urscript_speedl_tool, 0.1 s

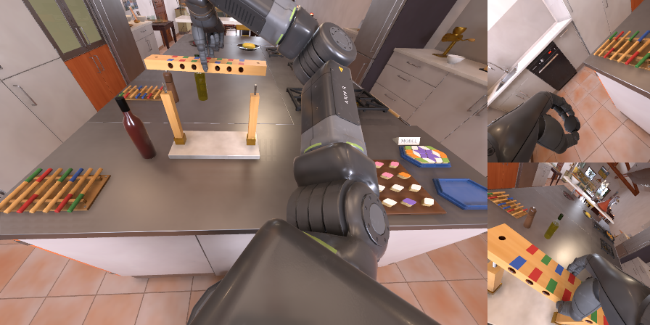R -107 157 567, 1 100 4, 2 -4 100, 48, tips 16 16 124, 23 79 125, 7 79 125, -10 43 56, -22 42 51. L -448 355 -30, 0 100 0, 99 0 -15, 27, tips 15 -26 124, 24 -68 125, 6 -67 125, -10 -43 56, -22 -41 51. Base. Head -51 45. Camera 496, 3 73 69, 100 -4 0

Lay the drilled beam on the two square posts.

speedl(in_tool([-0.008, 0.001, 0.078, -0.08, -0.05, -0.12]), a=5) # right
rq_move(166) # right
set_thumb([0.000, 0.000, 0.000]) # right
set_index([0.000, 0.000, 0.000]) # right
set_middle([0.000, 0.000, 0.000]) # right
set_ring([0.000, 0.000, 0.000]) # right
set_little([0.000, 0.000, 0.000]) # right
speedl(in_tool([0.003, 0.003, -0.001, 0.00, 0.00, 0.00]), a=5) # left
rq_move(224) # left
set_thumb([0.000, 0.000, 0.000]) # left
set_index([0.000, 0.000, 0.000]) # left
set_middle([0.000, 0.000, 0.000]) # left
set_ring([0.000, 0.000, 0.000]) # left
set_little([0.000, 0.000, 0.000]) # left
set_base([0.000, 0.000, 0.00])
set_head([0.00, 0.00])
